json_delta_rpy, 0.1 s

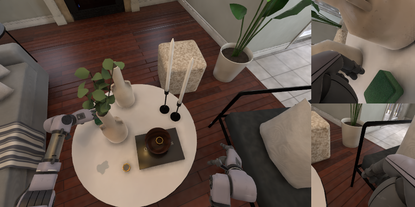R 371 -287 175, 26 28 -92, 71 -70 -2, 96, tips 15 -12 123, 26 105 124, 5 106 125, -16 106 122, -40 102 103. L 555 437 92, 42 21 -88, -46 89 0, 96, tips 15 12 123, 26 -105 124, 5 -106 125, -16 -106 122, -40 -102 103. Base. Camera 227 4 877, 51 3 -86, 7 -100 0

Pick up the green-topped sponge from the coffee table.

{"left": {"position": {"x": 6.1, "y": -4.8, "z": -7.2}, "grip": 0.98, "thumb": {"thumb_x": 0.0, "thumb_y": -4.0, "thumb_z": 0.0}, "index": {"index_x": 0.0, "index_y": 4.0, "index_z": 0.0}, "middle": {"middle_x": 0.0, "middle_y": 3.0, "middle_z": 0.0}, "ring": {"ring_x": 0.0, "ring_y": 3.0, "ring_z": 0.0}, "little": {"little_x": 1.0, "little_y": 3.0, "little_z": 1.0}}}
